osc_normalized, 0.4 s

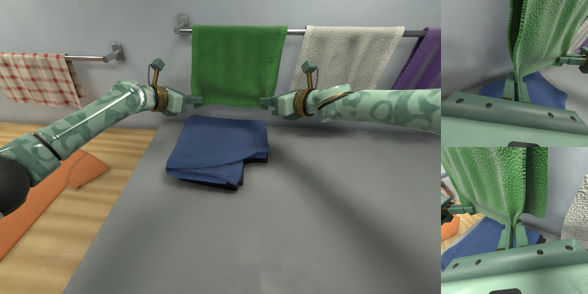R 797 -75 984, 70 64 -32, 66 -75 -5, 8. L 798 132 978, 70 -64 -32, -66 -75 4, 4. Base. Head 5 38. Camera 209 8 1257, 79 7 -61, 9 -100 0

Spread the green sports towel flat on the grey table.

[-0.298, -0.005, 0.090, 0.000, 0.192, -0.002, 0.91, -0.301, 0.007, 0.104, -0.013, 0.198, 0.004, 1.00, 0.000, 0.000, 0.000, 0.000, 0.000]
